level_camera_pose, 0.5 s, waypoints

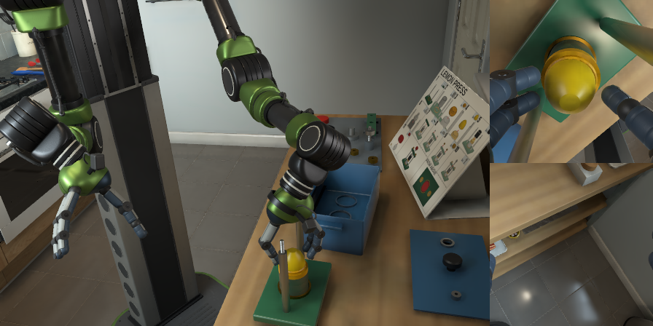R -287 454 620, 29 71 -64, -68 -32 -66, 126, tips 0 -75 146, 12 74 147, -12 74 147. L 40 593 711, 0 100 0, -95 0 -30, 51, tips 0 34 145, 12 -34 146, -12 -34 147. Base. Camera 707, -4 47 88, 100 9 0
R428614405529571436432468434126t500500500i500500500m500500500 L510648428500600500405500470051t500500500i500500500m500500500 B500500500

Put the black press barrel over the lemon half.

R428613405 L510643428500600500405500470051
